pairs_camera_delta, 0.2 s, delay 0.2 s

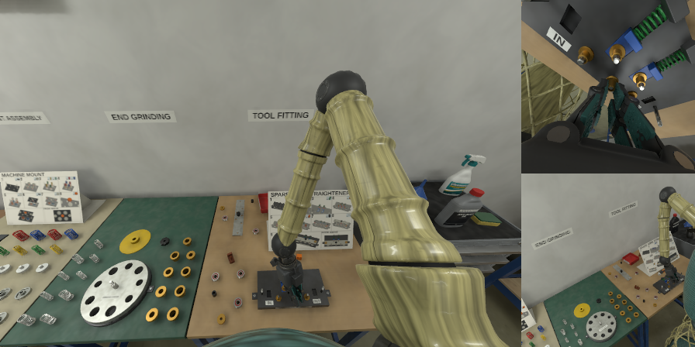R 131 462 654, 22 95 24, 85 -31 43, 12. Base. Head -17 36. Camera 1699, 0 -81 -58

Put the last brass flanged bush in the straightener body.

position x=+0 y=+6 z=+5 rotation rx=+0.0 ry=+0.0 rz=-0.1 grip=-12 | base forward=+0 left=+0 turn_left=+0.0 | head pan=+0.1 tilt=+0.0
